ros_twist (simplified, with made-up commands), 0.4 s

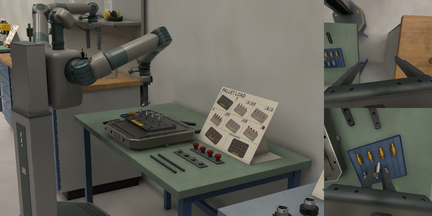R 573 -66 103, 3 -1 -100, 48 88 1, 25. L 540 469 394, 0 0 -100, 0 100 0, 128. Base. Camera -980 -2135 703, 61 75 -24, 78 -63 0

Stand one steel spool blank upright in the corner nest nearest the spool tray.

right_twist: {linear: {x: -0.080, y: -0.099, z: 0.041}, angular: {x: -0.32, y: -0.41, z: -0.48}}
right_gripper: {position: 0.000}
left_twist: {linear: {x: 0.000, y: 0.000, z: 0.000}, angular: {x: 0.00, y: 0.00, z: 0.00}}
left_gripper: {position: 0.128}
cmd_vel: {linear: {x: 0.000, y: 0.000}, angular: {z: 0.000}}
